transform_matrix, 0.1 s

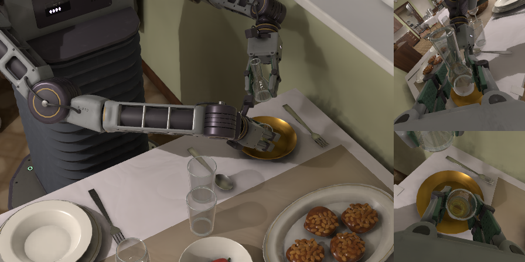R 560 296 56, -17 70 -70, 97 23 0, 44. L 487 335 150, 71 -57 -41, -69 -68 -24, 47. Camera 1507 -465 1245, -62 37 -70, 52 85 -1
right matrix: -0.158 0.973 -0.169 0.560 0.680 0.232 0.696 0.296 0.716 -0.005 -0.698 0.056; gripper: 0.044
left matrix: 0.140 -0.691 0.709 0.487 -0.457 -0.680 -0.573 0.335 0.878 -0.244 -0.411 0.150; gripper: 0.047

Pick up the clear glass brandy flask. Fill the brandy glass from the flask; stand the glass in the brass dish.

right matrix: -0.170 0.969 -0.182 0.559 0.677 0.249 0.692 0.300 0.716 -0.006 -0.698 0.046; gripper: 0.034
left matrix: 0.300 -0.671 0.678 0.473 -0.346 -0.739 -0.578 0.350 0.889 -0.062 -0.454 0.139; gripper: 0.037
